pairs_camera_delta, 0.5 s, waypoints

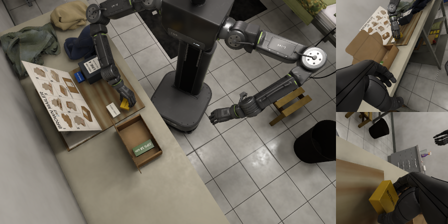R -225 -53 1409, -16 72 68, 96 28 -6, 45, tips 13 9 105, 17 67 105, 3 67 105, -11 67 102, -23 63 92. L 240 27 1230, -4 35 94, 100 1 4, 30, tips 13 -18 104, 18 -61 106, 3 -61 105, -10 -61 102, -23 -63 92. Base. Camera 2189, 3 -35 -94

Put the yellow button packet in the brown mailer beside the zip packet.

R: position x=+22 y=+35 z=-89 rotation rx=-0.4 ry=+5.5 rz=+15.0 grip=-15 thumb thumb_x=+0 thumb_y=+13 thumb_z=-1 index index_x=+0 index_y=-8 index_z=-1 middle middle_x=+0 middle_y=-3 middle_z=+0 ring ring_x=+0 ring_y=-2 ring_z=+0 little little_x=+0 little_y=+0 little_z=+0 | L: position x=+0 y=-1 z=+0 grip=-1 thumb thumb_x=+0 thumb_y=+0 thumb_z=+0 index index_x=+0 index_y=+1 index_z=+0 middle middle_x=+0 middle_y=+0 middle_z=+0 ring ring_x=+0 ring_y=+0 ring_z=+0 little little_x=+0 little_y=+0 little_z=+0 | base forward=+0 left=+0 turn_left=+0.0
